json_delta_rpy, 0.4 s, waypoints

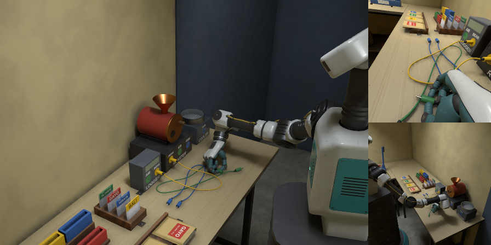R 370 -453 816, -35 32 -88, 68 73 0, 1, tips 18 34 106, 19 57 108, 7 43 69, -10 40 62, -21 40 56. Base. Camera 224 895 1782, 19 -86 -47, -98 -22 0

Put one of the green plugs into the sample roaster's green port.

{"arm": {"position": {"x": 2.1, "y": 0.2, "z": 16.2}, "rotation": {"roll": -0.4, "pitch": 1.1, "yaw": -3.0}, "grip": 0.00, "thumb": {"thumb_x": 0.7, "thumb_y": 7.7, "thumb_z": -3.4}, "index": {"index_x": 1.0, "index_y": -8.6, "index_z": -3.8}, "middle": {"middle_x": 0.0, "middle_y": 0.0, "middle_z": -4.8}, "ring": {"ring_x": 0.1, "ring_y": 1.0, "ring_z": -4.6}, "little": {"little_x": 0.2, "little_y": 0.8, "little_z": -3.4}}, "base": {"forward": 0.2, "left": 0.0, "turn_left": 0.0}}
